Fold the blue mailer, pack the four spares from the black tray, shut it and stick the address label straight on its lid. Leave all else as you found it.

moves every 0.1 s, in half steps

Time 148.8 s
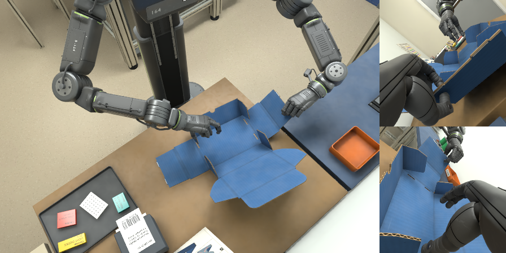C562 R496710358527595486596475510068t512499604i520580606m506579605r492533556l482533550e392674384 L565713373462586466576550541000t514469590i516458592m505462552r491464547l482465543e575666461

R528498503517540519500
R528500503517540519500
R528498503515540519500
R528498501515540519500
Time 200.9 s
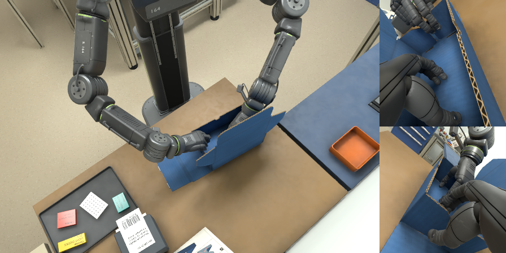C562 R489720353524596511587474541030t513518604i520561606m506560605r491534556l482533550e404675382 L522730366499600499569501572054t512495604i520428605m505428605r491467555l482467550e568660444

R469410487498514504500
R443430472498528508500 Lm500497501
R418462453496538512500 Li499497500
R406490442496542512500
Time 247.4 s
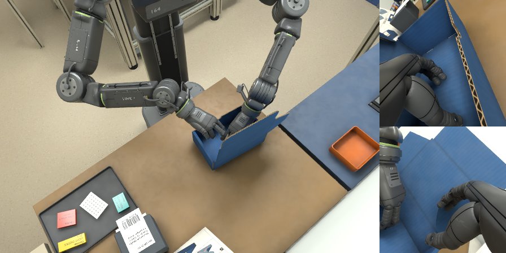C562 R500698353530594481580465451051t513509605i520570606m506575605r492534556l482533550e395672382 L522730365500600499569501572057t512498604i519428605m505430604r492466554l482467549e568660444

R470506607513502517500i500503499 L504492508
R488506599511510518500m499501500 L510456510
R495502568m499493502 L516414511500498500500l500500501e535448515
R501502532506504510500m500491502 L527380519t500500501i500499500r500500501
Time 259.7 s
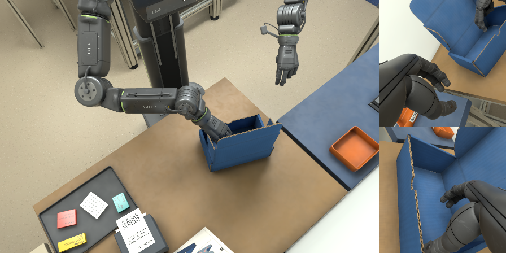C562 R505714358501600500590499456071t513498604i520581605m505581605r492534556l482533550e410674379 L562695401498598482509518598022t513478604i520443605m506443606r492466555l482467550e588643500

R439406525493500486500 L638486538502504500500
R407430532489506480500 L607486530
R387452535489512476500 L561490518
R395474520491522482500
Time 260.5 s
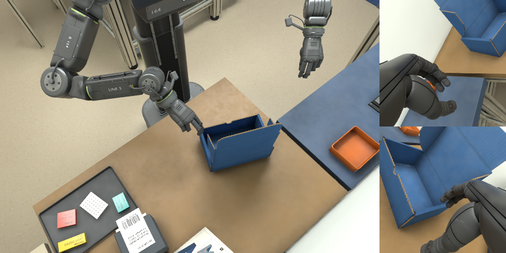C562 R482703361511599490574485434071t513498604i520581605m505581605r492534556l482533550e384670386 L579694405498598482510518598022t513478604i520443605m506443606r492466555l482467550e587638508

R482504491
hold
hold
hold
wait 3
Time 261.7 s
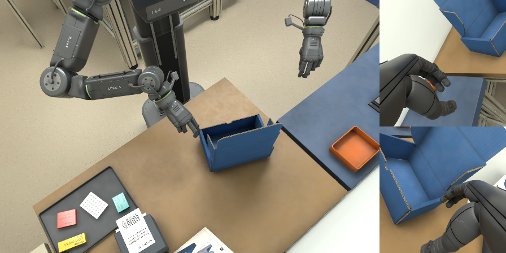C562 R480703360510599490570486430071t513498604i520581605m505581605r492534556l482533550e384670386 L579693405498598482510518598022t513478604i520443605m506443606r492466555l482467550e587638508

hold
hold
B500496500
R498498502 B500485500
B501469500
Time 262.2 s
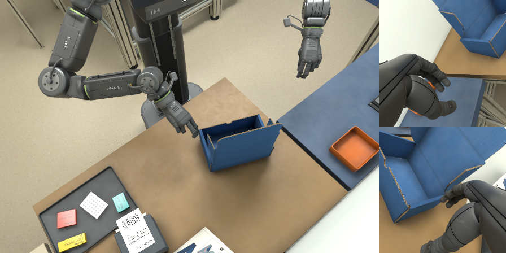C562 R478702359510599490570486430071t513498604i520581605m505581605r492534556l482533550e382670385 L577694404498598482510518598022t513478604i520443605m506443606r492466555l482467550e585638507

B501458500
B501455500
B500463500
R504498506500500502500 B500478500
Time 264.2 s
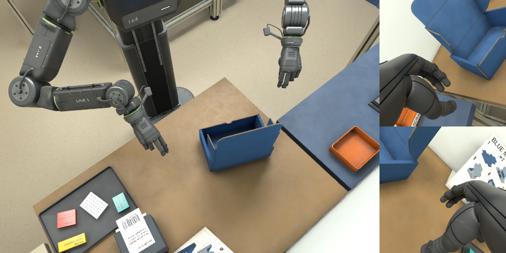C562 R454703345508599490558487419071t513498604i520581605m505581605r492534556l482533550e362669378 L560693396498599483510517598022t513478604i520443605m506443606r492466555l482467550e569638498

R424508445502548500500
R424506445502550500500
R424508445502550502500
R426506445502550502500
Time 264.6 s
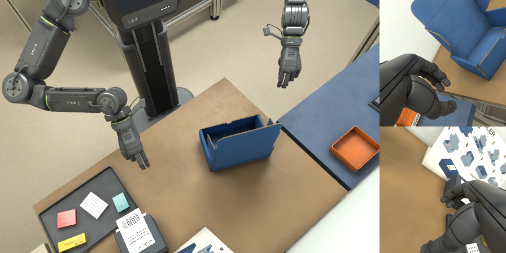C562 R442705336505599490533489406071t513498604i520581605m505581605r492534556l482533550e358667380 L560693396498599483510517598022t513478604i520443605m506443606r492466555l482467550e569638498

R424508445502548502500
R424508445502548500500e488488502
R424508445502548500500e490488500
R424508445502550502500e494484494
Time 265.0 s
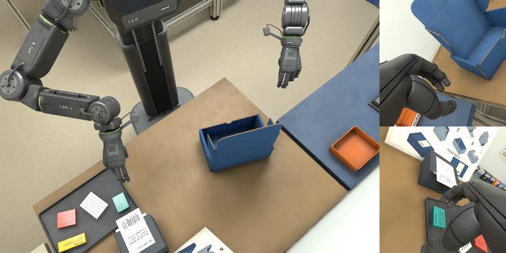C562 R430706327503600490507490401071t513498604i520581605m505581605r492534556l482533550e355666381 L560693396498599483510517598022t513478604i520443605m506443606r492466555l482467550e569638498

R426506445502548502500e495468484
R426506445502548502500e495448474
R426506445502548502500e497436470
R424506445502550500500e501436470
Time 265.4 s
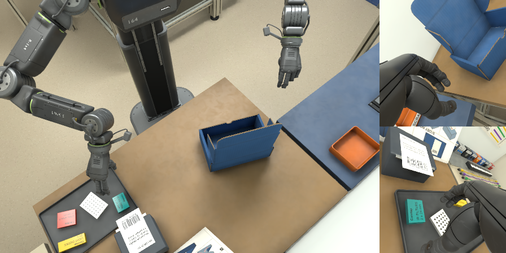C562 R418708318499600492480492402071t513498604i520581605m505581605r492534556l482533550e354659378 L560693396498599483510517598022t513478604i520443605m506443606r492466555l482467550e569638498

R424506445502550500500e505442472
R422506445502550500500e509454476
R424516445504548500500e513470479
R430532449506544500500
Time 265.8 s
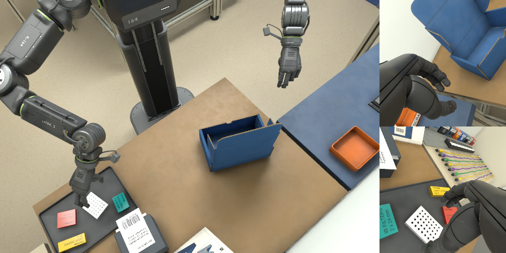C562 R405710308498600494453494412071t513498604i520581605m505581605r492534556l482533550e355650374 L560693396498599483510517598022t513478604i520443605m506443606r492466555l482467550e569638498

R448560462508532498500
R469580479510520496500
R486568493508508496500
hold
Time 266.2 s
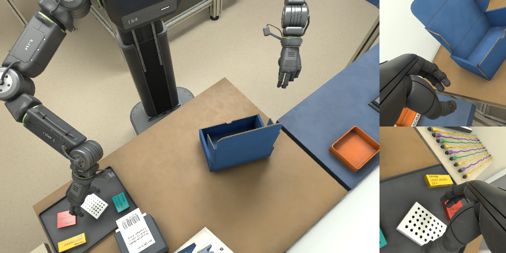C562 R400721304499600500443499418071t513498604i520581605m505581605r492534556l482533550e358653372 L560693396498599483510517598022t513478604i520443605m506443606r492466555l482467550e569638498

R498514502502500498500
hold
hold
hold
R500518500t500504501i500497501m500499500
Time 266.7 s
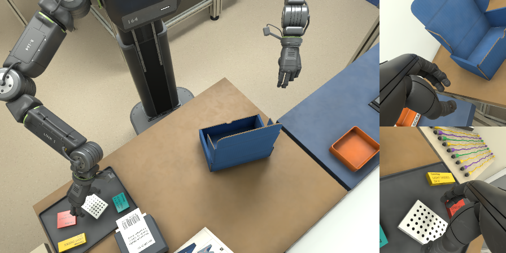C562 R400722305500600500443500418071t513498604i520581605m505581605r492534556l482533550e359654372 L560693396498599483510517598022t513478604i520443605m506443606r492466555l482467550e569638498

R498534498t500509501i499495501m500496500r500500499l500500499
R498544498t500503501i500498501m500499500l501500500
R498542500t500508500i500496500m500497500l500500499
R500528502t500496499i500501499m500500499r500500501l500500501
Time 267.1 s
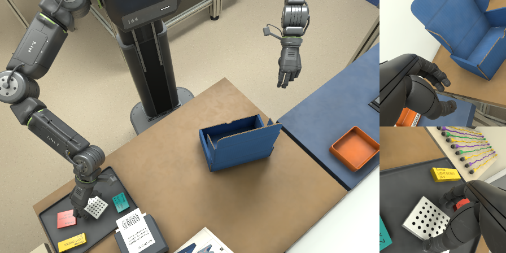C562 R400728304500600501443501418062t513503605i520578606m505579605r492534555l482533549e361657372 L560693396498599483510517598022t513478604i520443605m506443606r492466555l482467550e569638498

R500516502m500500499
Rm500501500
hold
hold
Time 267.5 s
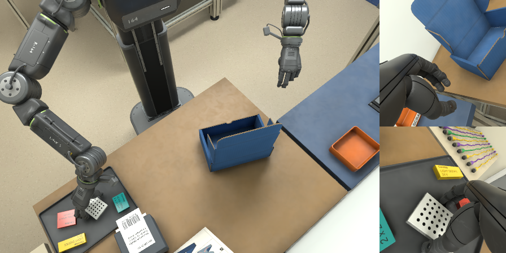C562 R400729304500600500443500418066t513500604i520579605m505579604r492534556l482533550e361658372 L560693396498599483510517598022t513478604i520443605m506443606r492466555l482467550e569638498

hold
Rt500507500i500493500m501494501
Rt500513500i500487500m501488500
Rt500513500i500487500
Rt500511500i500499500m500488500
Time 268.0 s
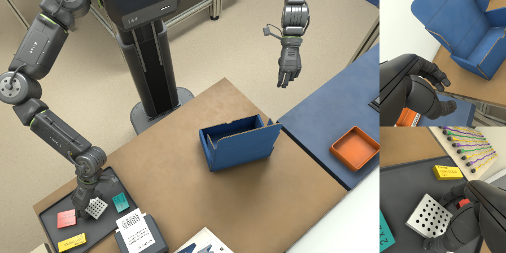C562 R400729304500600500443500418053t513506604i520571605m506571605r492534556l482533550e361658372 L560693396498599483510517598022t513478604i520443605m506443606r492466555l482467550e569638498

Rt500506500i500497500m500502500r500500499
Rt501514499i499493500m499499500r500500498l501500498
Rt502522497i499488499m499494499r500500497
Rt502523497i499487499m500492499
R498490502t502523497i499485499m500490499r500500497l501500498
R498466502
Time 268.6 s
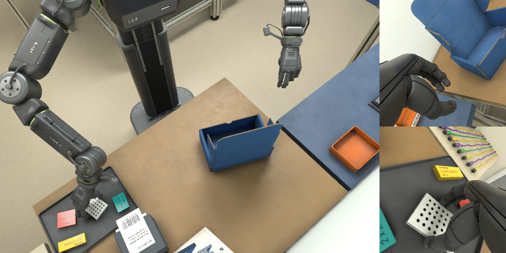C562 R400729304500600500443500418051t513508604i520571605m505572605r492534553l483533548e361658372 L560693396498599483510517598022t513478604i520443605m506443606r492466555l482467550e569638498

R498432502498498502500r500500498l500500498
R500398504494498504500r500500498l500500498
R517386515490492504500e478450497
R547396534490484504500r500500498l500500498e489434486
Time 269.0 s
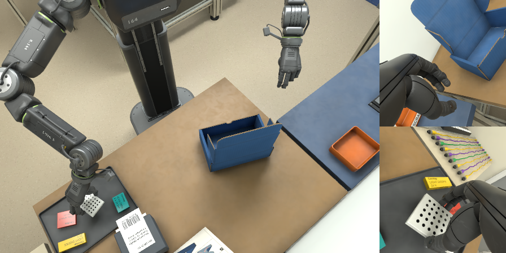C562 R401716304498600497445497417051t513508604i520571605m505571605r492533551l482533546e357652372 L560693396498599483510517598022t513478604i520443605m506443606r492466555l482467550e569638498

R574422555490472504500e499424480
R597452570494464504500e515438475
R605476580496460502500r500501498l500501499e525456475
R614488583498456500500e535468473
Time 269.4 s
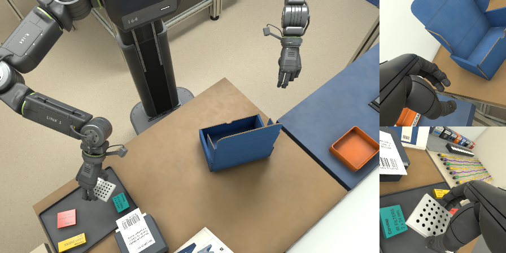C562 R415706314497600492460491409051t513508604i520571605m505571605r492534549l482533544e358642369 L560693396498599483510517598022t513478604i520443605m506443606r492466555l482467550e569637498

R614492583498456500500e545476470
R616492585498454500500e553478468
R616492585498456500500r499501499l500501499e559482468
R616492585498454500500e569484467
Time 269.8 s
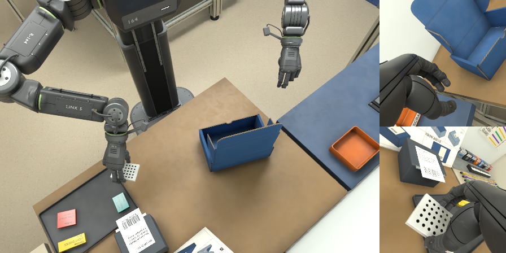C562 R433705327499599490484490402051t513508604i520571605m505571605r492534548l482534543e366639364 L560693396498599483510517598022t513478604i520443605m506443606r492466555l482467550e569638498

R616492583500456498500e579480467
R616492583498456500500e587482468
R615492581498456500500e591488472
R616492583498454500500e591498478
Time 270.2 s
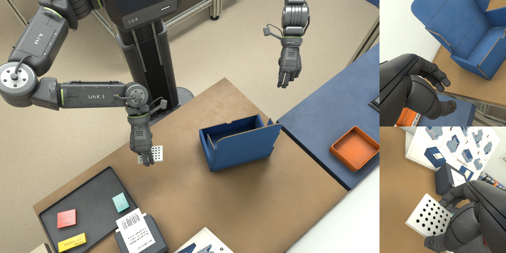C562 R453704340502599488509488401051t513508604i520571605m505571605r491535547l482535543e379636359 L560693396498599483510517598022t513478604i520443605m506443606r492466555l482467550e569637498

R614494583498454498500e589502482
R614492583498456498500e594500486
R613492581498456498500e598504492
R617492577498456500500e600502496
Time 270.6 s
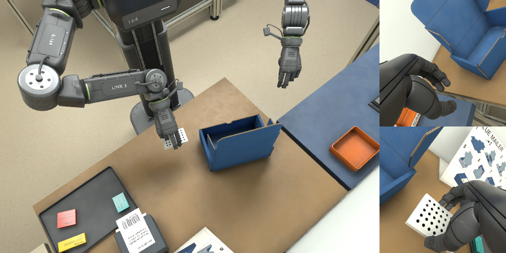C562 R472703353505599488533487407051t513508604i520571605m505571605r491535547l482535543e395636356 L560693396498599483510517598022t513478604i520443605m506443606r492466555l482467550e569637498

R621496569498458500500e600508502
R626498557498460498500e602506508
R630500541500464498500e601508514
R633502525502470498500e601508520
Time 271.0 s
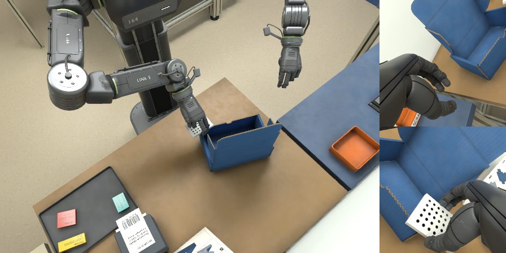C562 R493703363507599488554486417051t513508604i520571605m505571605r491535547l482535543e412637357 L560693396498599483510517598022t513478604i520443605m506443606r492466555l482467550e569638498

R637504510502480500500e605510528
R638506498504490500500e612514537
R638508488504502502500e618520549
R637510480506510502500e621528561
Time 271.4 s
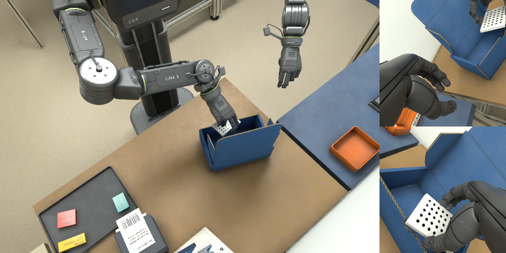C562 R516705364506599491561489421051t513508604i520571605m505571605r491535547l482535543e430639363 L560693396498599483510517598022t513478604i520443605m506443606r492466555l482467550e569637498

R613508479506512502500e596532558
R570504487
R528500493
hold
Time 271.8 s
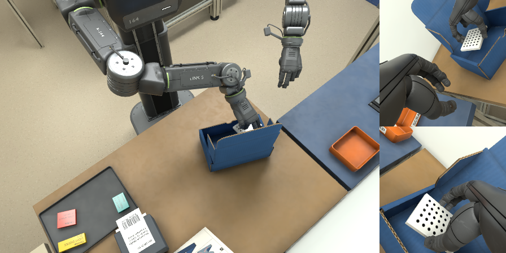C562 R531706361504600494557492418051t513508604i520571605m505571605r491535547l482535543e442643370 L561694396498599483510517598022t513478604i520443605m506443606r492466555l482467550e569638498

hold
hold
hold
hold
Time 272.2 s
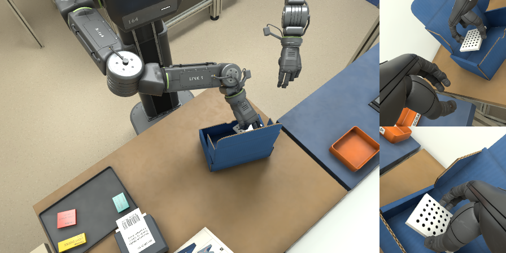C562 R531706361505600493556492418051t513508604i520571605m505571605r491535547l482535543e442643370 L560693396498599483510517598022t513478604i520443605m506443606r492466555l482467550e569638498

R502522492506512502500e513534515
R503548484510522506500e521562531
R503574480512532508500e530586549
R501586482510536506500e534586559
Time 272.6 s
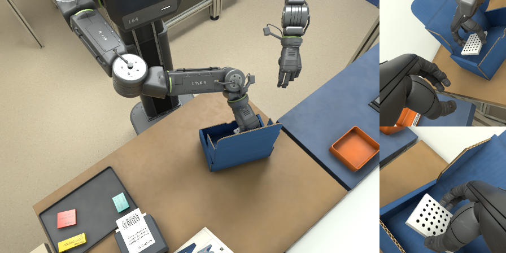C562 R532712359502600497549497413051t513508604i520571605m505571605r491535547l482535543e445650374 L560693396498599483510517598022t513478604i520443605m506443606r492466555l482467550e569638498

R497592486506538504500e539576566
R498588492502538502500
R496572496500530500500
R496552500498522500500
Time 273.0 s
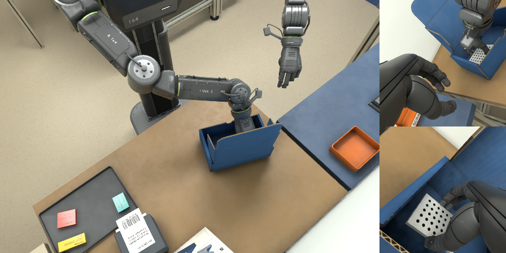C562 R532726357500600501530501405051t513508604i520571605m505571605r491535547l482535543e451661384 L560693396498599483510517598022t513478604i520443605m506443606r492466555l482467550e569637498

R496530500498512498500
hold
hold
hold
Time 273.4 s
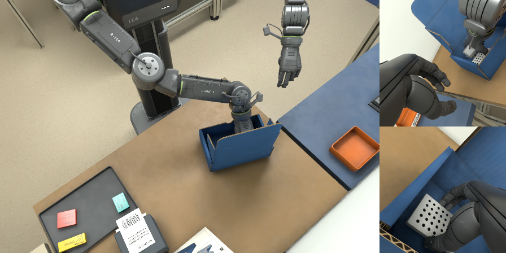C562 R532730357501600500525499403051t513508604i520571605m506571605r491535547l482535543e453663387 L560693396498599483510517598022t513478604i520443605m506443606r492466555l482467550e569637498

hold
R498498500
hold
hold
hold
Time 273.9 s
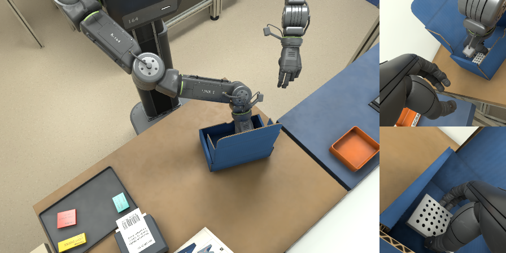C562 R532730357500600500525500403050t513508604i520570605m505571605r491535547l482535543e453663387 L560693396498599483510517598022t513478604i520443605m506443606r492466555l482467550e569637498

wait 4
Rt501517498i499490499m500494499r500501500
Rt500505500i500497500m500498500r500501500
Rt500499500i500501500m500501500r500499500
Rt500499500i500501500m500502500r500499500
Rt500499500i500502500m500502500
Rt500498500i500503500m500503500
Rt500494500i500506500m500507500r500500501l500500501
Rm500508500r500499505l500499503
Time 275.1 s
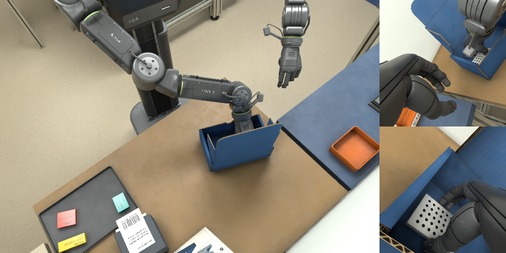C562 R532730357500600500525500403062t512502604i520576605m505576605r492535548l482535543e453663387 L560693396498599483510517598022t513478604i520443605m506443606r492466555l482467550e569637498

Rt500496500m500508500r500500504
Rt500499500r500500503l501498504
Rr500500502l500500503
R496500502t500501500
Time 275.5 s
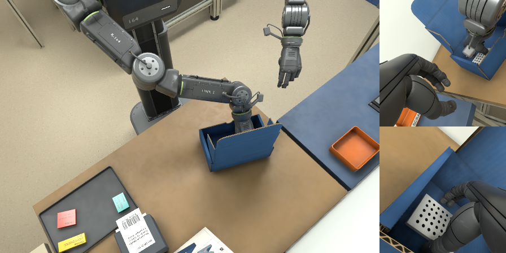C562 R532730357500600500525500403068t512500604i520578605m506582605r492534552l482533547e453663387 L560693396498599483510517598022t513478604i520443605m506443606r492466555l482467550e569637498

R494500502m500500501r500500502l500500501
R494496502l500500501
R494484502m499498501r500500502
R496452502502498500500l500500501
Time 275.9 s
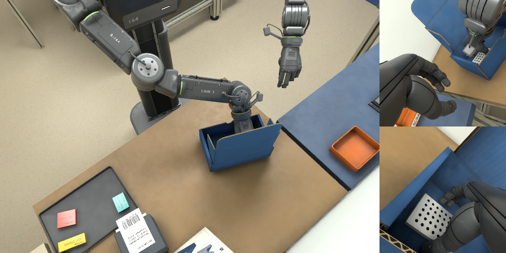C562 R532729357500600500525500403067t512500604i520578605m505582606r492534554l481534549e452662386 L560693396498599483510517598022t513478604i520443605m506443606r492466555l482467550e569637498

R496418504500492500500m500497500r500500502
R492396506500486500500m500497500
R486394509496478498500
R476416511494468498500e452462442
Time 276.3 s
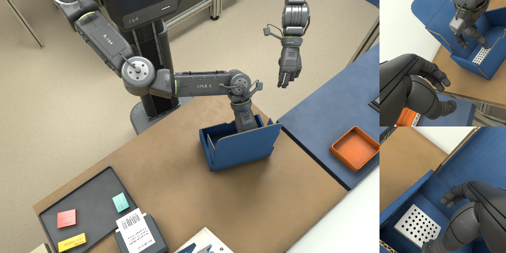C562 R531713358501600499533498406065t512500604i520578605m505579606r492534555l481534549e448657379 L560693396498599483510517598022t513478604i520443605m506443606r492466555l482467550e569637498

R467440513490460496500e438470441
R447460518488456494500e419476437
R427468523488456492500e405484438
R399472530490462492500e389482438
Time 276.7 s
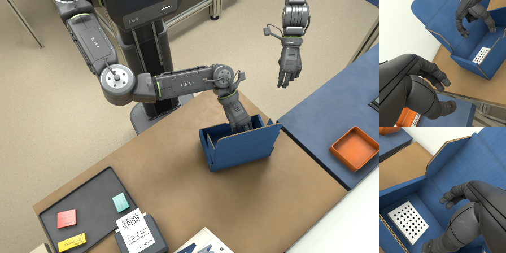C562 R523706360505600492554490416065t512500604i520578605m505579606r492534555l481534549e436653368 L560693396498599483510517598022t513478604i520443605m506443606r492466555l482467550e569637498

R377476533492470494500e381468441
R363482528e374476451
R356486514498494498500
R356492498500504500500
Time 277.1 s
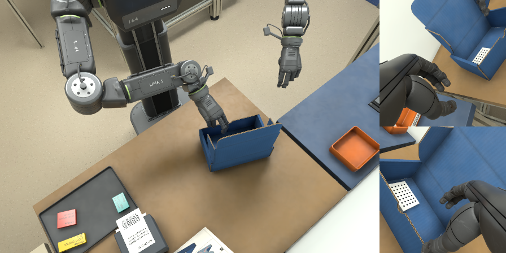C562 R502703364509599489561486422065t512500604i520578605m505579606r492534555l481534549e415649360 L560693396498599483510517598022t513478604i520443605m506443606r492466555l482467550e569637498

R357496480500510502500
R360500464502514502500e372488493
R364502450502514502500e370482501
R369504437502514502500e372478509
